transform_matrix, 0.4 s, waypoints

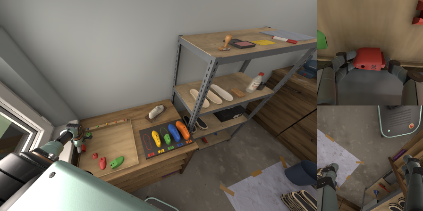R 181 -279 937, 1 -10 -99, 15 98 -10, 126, tips 0 -75 146, 12 74 147, -12 74 147. L 261 691 856, -16 18 -97, -76 -65 0, 53, tips 0 35 146, 12 -35 147, -12 -34 147. Base. Camera 126 30 1680, 65 24 -72, 35 -94 0
right matrix: -0.989 0.149 0.010 0.181 0.147 0.984 -0.100 -0.279 -0.024 -0.098 -0.995 0.937; gripper: 0.126; thumb: 0.000 -0.075 0.146; index: 0.012 0.074 0.147; middle: -0.012 0.074 0.147
left matrix: 0.632 -0.759 -0.157 0.261 -0.736 -0.651 0.183 0.691 -0.241 0.000 -0.970 0.856; gripper: 0.053; thumb: 0.000 0.035 0.146; index: 0.012 -0.035 0.147; middle: -0.012 -0.034 0.147
base: 0.000 0.000 0.000

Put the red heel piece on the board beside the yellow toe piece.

right matrix: -0.989 0.149 0.010 0.182 0.147 0.984 -0.100 -0.280 -0.024 -0.097 -0.995 0.937
left matrix: 0.632 -0.759 -0.157 0.265 -0.736 -0.651 0.185 0.689 -0.243 -0.001 -0.970 0.866; gripper: 0.036; thumb: 0.000 0.013 0.140; index: 0.012 -0.018 0.144; middle: -0.012 -0.018 0.143
